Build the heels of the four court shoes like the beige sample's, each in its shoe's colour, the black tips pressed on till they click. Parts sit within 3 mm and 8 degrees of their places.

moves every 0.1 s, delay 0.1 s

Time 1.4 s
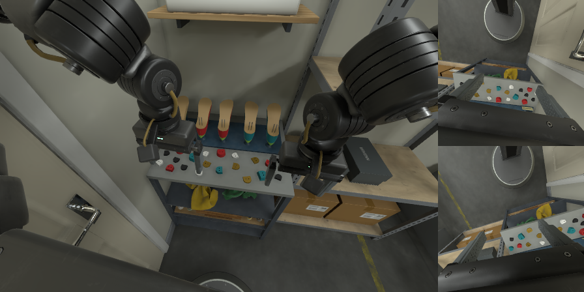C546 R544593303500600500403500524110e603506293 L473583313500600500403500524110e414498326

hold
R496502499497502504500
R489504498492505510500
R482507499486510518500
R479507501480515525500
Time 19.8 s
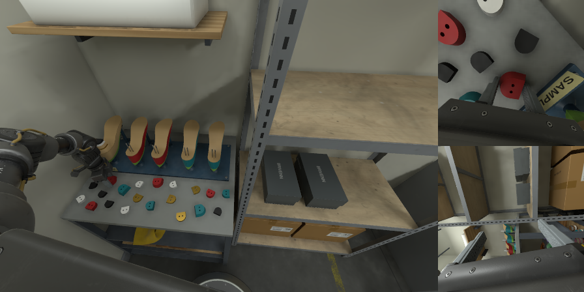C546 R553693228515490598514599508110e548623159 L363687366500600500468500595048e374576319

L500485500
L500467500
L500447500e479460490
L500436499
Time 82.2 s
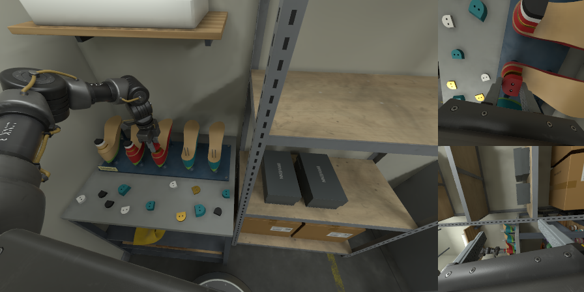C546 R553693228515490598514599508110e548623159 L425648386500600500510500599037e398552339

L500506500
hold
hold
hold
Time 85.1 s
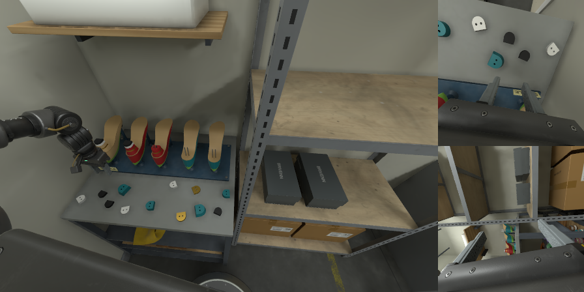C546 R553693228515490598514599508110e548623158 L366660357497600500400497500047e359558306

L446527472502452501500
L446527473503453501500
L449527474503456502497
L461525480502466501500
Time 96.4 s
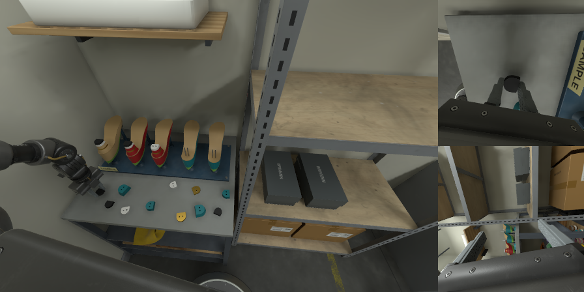C546 R553694227515490598514599508110e548623159 L360679348500600500534500594030e360566305

L511439506500499500500
L522443513500498500500
L536456522499496500500
L547469529499494500500
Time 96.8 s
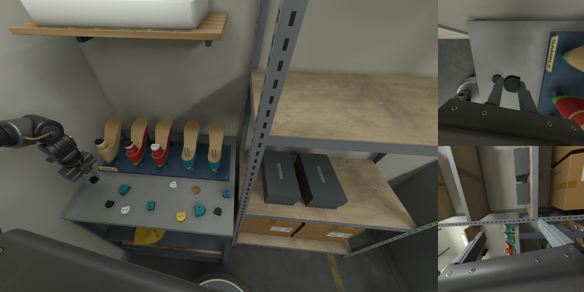C546 R553694228515489598514599508110e548623159 L367654353500600501531499595030e355556300

L554477533499493500500
Re500501500 L556480533500493500500e527490539
L556480533500493500500
L555480532500493500500
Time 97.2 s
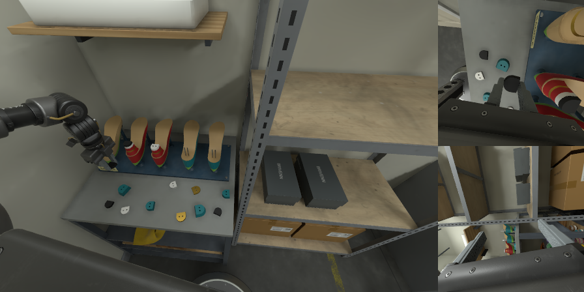C546 R553693227515490598514599508110e548623159 L386646363500600500523500597030e362553311

L555481532500493499500
L555484533500493499500e543489537
L556488533500494500500e547487537
L554493532500495500500e549490534
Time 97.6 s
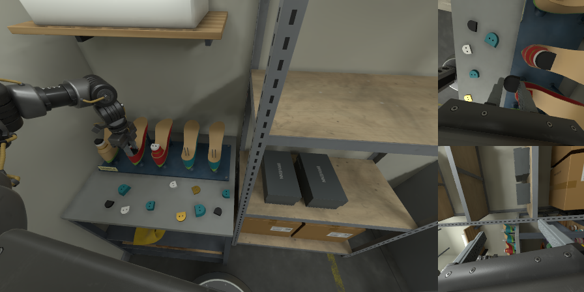C546 R553693228515490598514599508110e548623159 L411638378500600500513500599030e382547329

L546498526500496500500e543499527
L533502519e533502519
L517503510e519503510
hold
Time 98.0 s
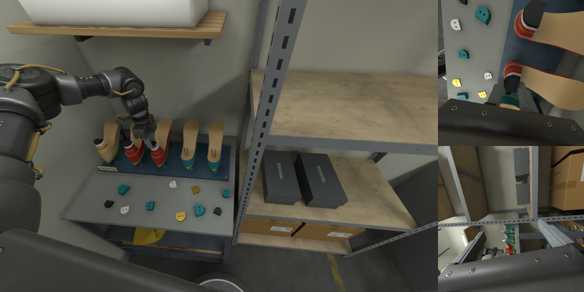C546 R553693227515490598514599508110e548623159 L425639386500600500509500600030e395547337

hold
hold
hold
L500501501500502500500
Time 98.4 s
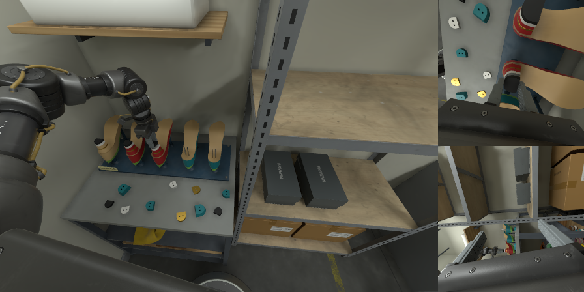C546 R553693228515490598514599508110e548623159 L425639386500600500509500600030e396548338

L499502501500504500490
L499506500
L499508499
L500506500
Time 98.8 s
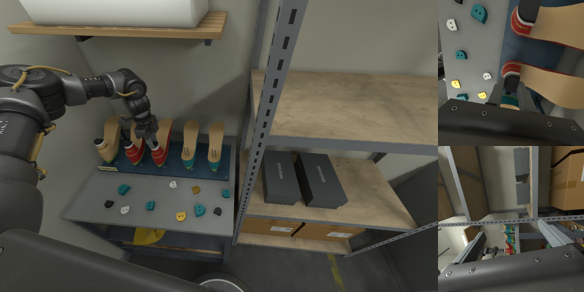C546 R553693228515490598514599508110e548623159 L425641386500600500513500599028e396549338

hold
hold
L500500499
hold
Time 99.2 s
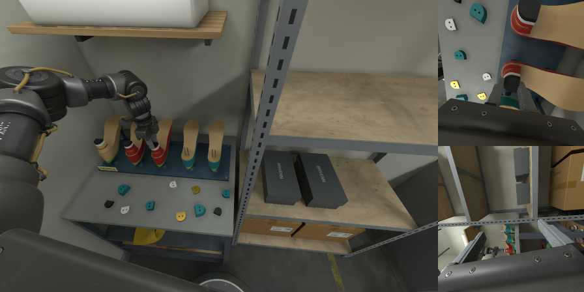C546 R553693228515490598514599508110e548623159 L425641386500600500513500599030e396549338

L500500500
hold
hold
L500502500
L500505500
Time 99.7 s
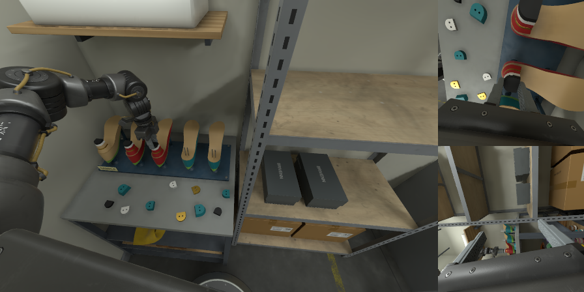C546 R553693228515490598514599508110e548623159 L425641386500600500513500599030e396549338

L500508500
L500512500
L500515500
L500517500
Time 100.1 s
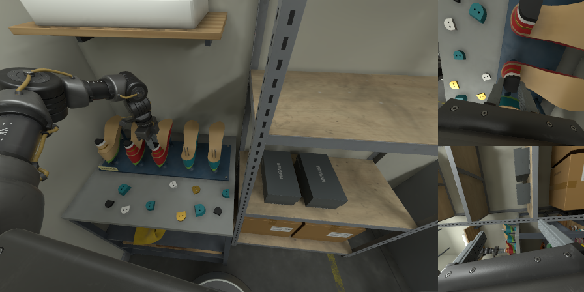C546 R553693228515489598514599509110e548623160 L425642388500600501512499599030e396550339

hold
hold
L500512499
L500507499
L500502499
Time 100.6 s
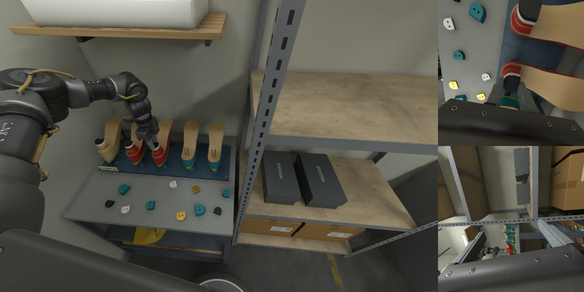C546 R553693228515489598514599509110e548623160 L425642387500600501512499599030e396550339

L500497499
L500496499
hold
hold
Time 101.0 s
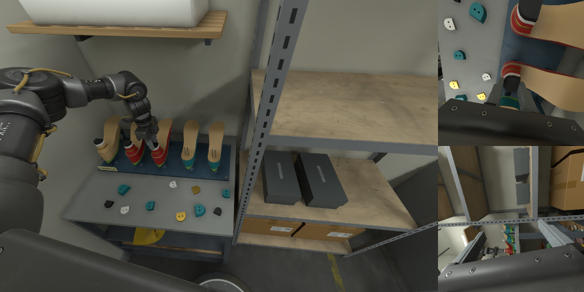C546 R553693227515490598514599508110e548623158 L425642386500600500512500599031e396549337

L500496500500500500512
hold
hold
hold
L500501499
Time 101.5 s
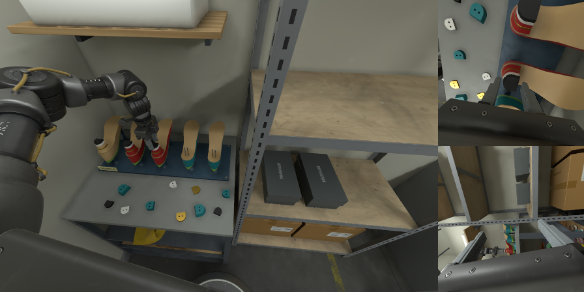C546 R553693228515490598514599508110e548623159 L425641387500600501512499599043e396549338

hold
hold
hold
L500492499
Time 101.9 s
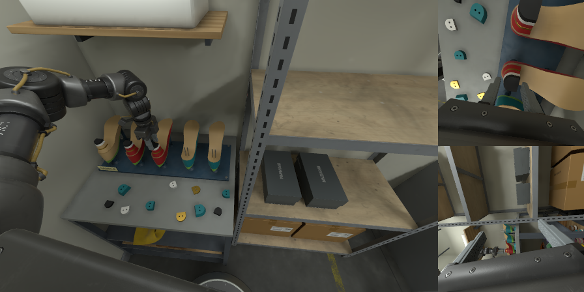C546 R553693228515490598514599508110e548623159 L425641386500600500512500599043e396549338

L500485498500500500503
L495486488500501500500
L489494474500501500506
L482500459500502500500
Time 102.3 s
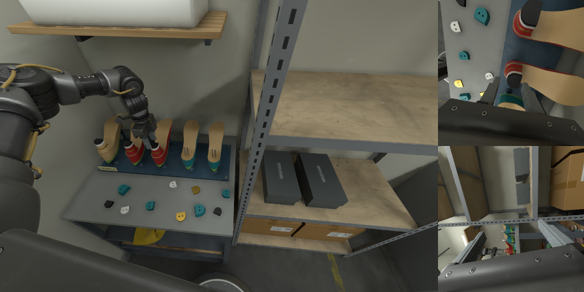C546 R553693227515490598514599508110e548623158 L423636382500600500513500599049e390546334

L475504449500503500504e456499470
L469513451499505500500
L466525458499507500504
L464538471499509500500
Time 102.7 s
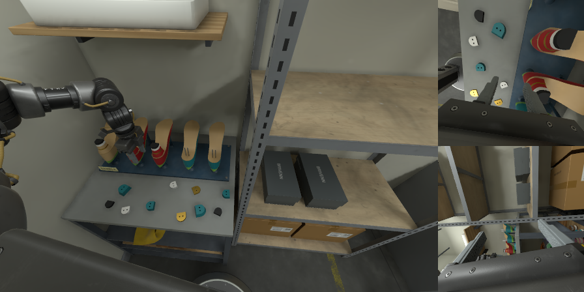C546 R553694228515490598514599508110e548624160 L412642364500600500520500598057e374549323

L462545481500511500504
L461548487500511499500
L462548488500511500504
L462548487500511500500
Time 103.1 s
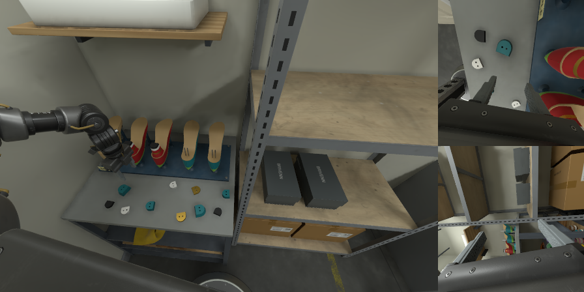C546 R553694228515490598514599508110e548623159 L396661357500600500534500594065e367557316

L465546489501511500500
L473540491501508500500
L484530495e502510501
L494516498500502500500e503505503
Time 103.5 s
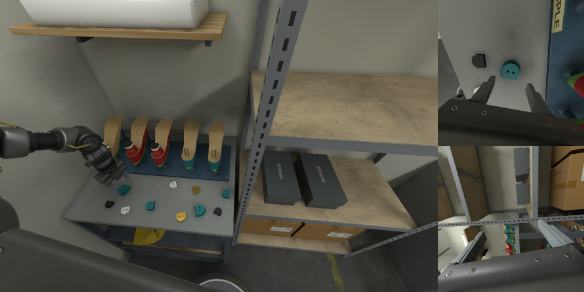C546 R553693228515490598514599508110e548623159 L385676353500600500544500590065e366564314

L499506500
hold
hold
hold
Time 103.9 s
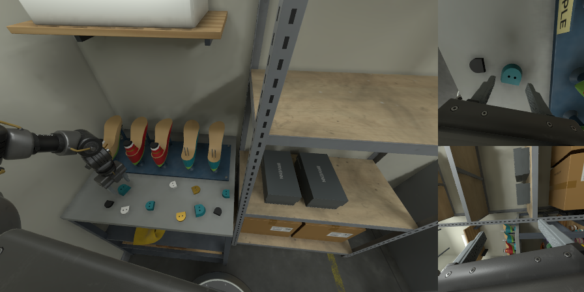C546 R553693228515490598514599508110e548623159 L385678353500600500545500589065e366564314

L501510500
L501519500500499500500
L501524500
L501520501500499500485
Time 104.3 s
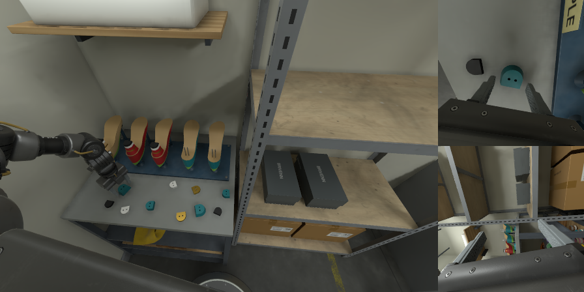C546 R553693228515490598514599508110e548623159 L385683353500600500544500590065e368568316

L501513500
hold
L500501500
L500501500501500500497
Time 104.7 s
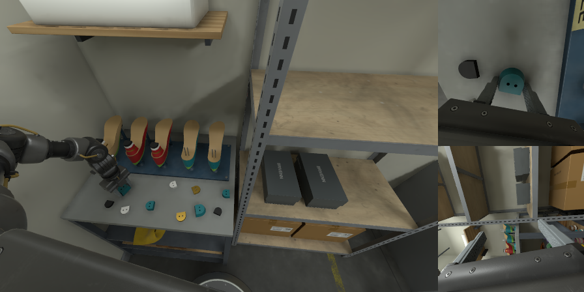C546 R553693228515490598514599508110e548623159 L385687354500600500544500590052e369570317

L500501500500500500497
hold
hold
hold
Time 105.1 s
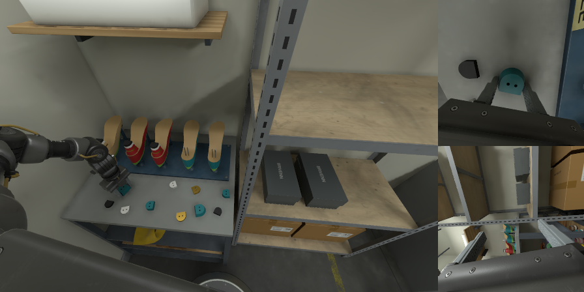C546 R553693228515490598514599508110e548623159 L385687354500600500544500590051e369570317

hold
L500487500
L501471500e486486487
L503452501501498500500e482478484
L508444500500494500500e485475487
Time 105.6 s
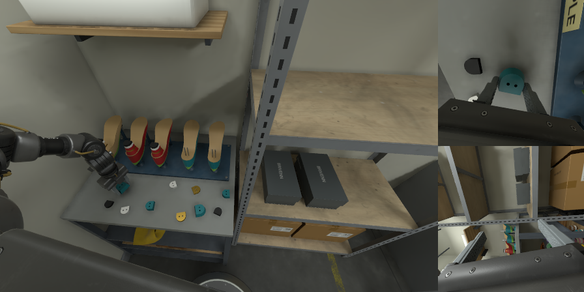C546 R553693227515490598514599508110e548623158 L386677353500600500543500590051e365565313

L525448503500481500500
L543459506500468500500
L555469508499459500500
L559472509499455500500e524492528
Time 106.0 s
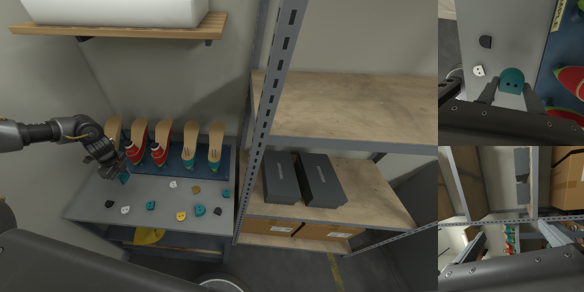C546 R553693228515490598514599508110e548623159 L400659355500600501507499600051e366559315

L559474507499454500500e528490530
L559473507500454500500e531490531
L559473507500454500500e534491530
L559474507500454500500e537488530
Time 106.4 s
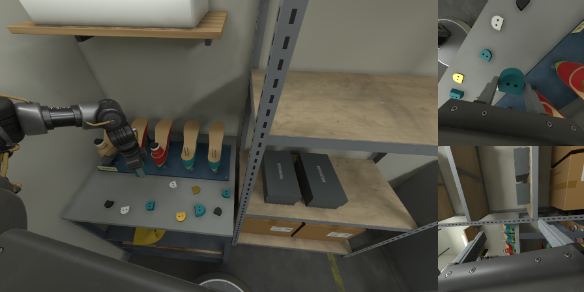C546 R553693228515490598514599508110e548623159 L423649358500600501448499585051e378555327

Re500499500 L559474509500455500500e543479530
L558476511499456500500e546476529
L555479521499459500500e550477527
L550486532500464500500e552488524
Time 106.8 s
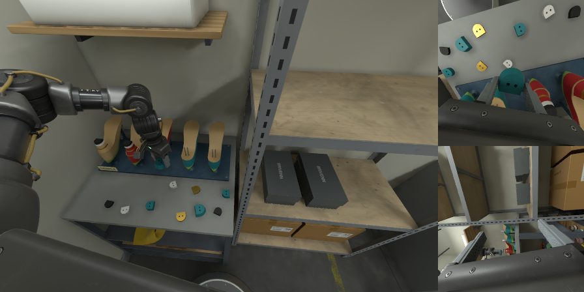C546 R553693228515490598514599508110e548623158 L446639363499600500409500541051e396547338

L542495544500474500500e553497521
L534501550500482499500e551503517
L524504544500488499500
L516503532501492500500
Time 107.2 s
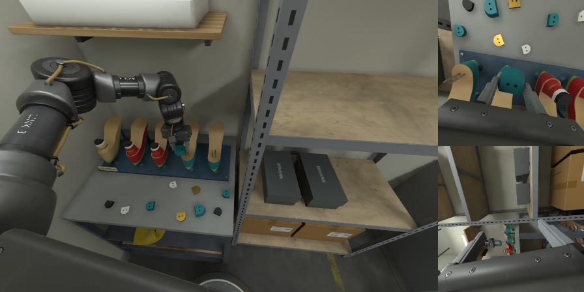C546 R553693227515490598514599508110e548623158 L460639380500600499401500513051e416547344

L508501517501496500500
hold
L499500501
hold
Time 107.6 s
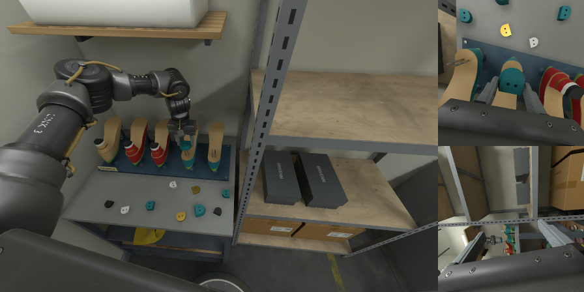C546 R553693228515490598514599508110e548623159 L462639385500600500400500509051e421548346

hold
hold
L500502500
L499505501
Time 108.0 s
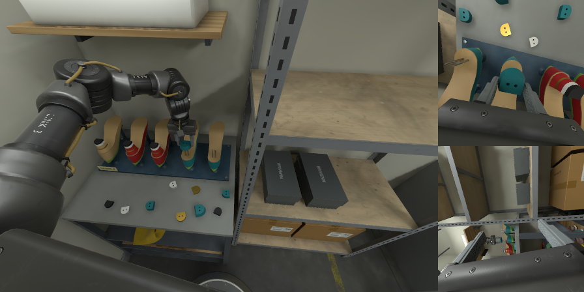C546 R553693228515490598514599508110e548623158 L462639385500600500400500510051e421548346

L499510501
L499515501
L500523500
L500529500
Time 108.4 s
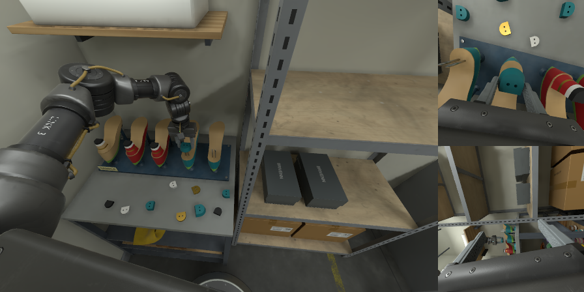C546 R553693228515490598514599508110e548623159 L462645385500600500400500510051e422552346

L501530500
L500527500
L500517500
hold
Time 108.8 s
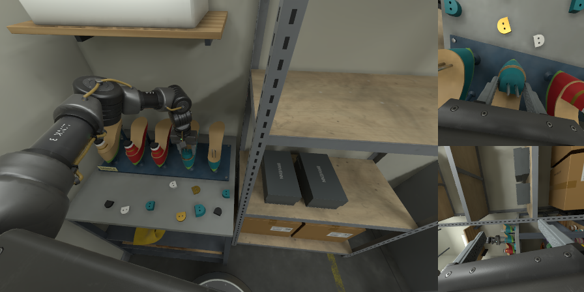C546 R553693228515490598514599508110e548623158 L462655385500600500400500510052e424559346

hold
L500500500500499500513
hold
L500500500500500500500
hold
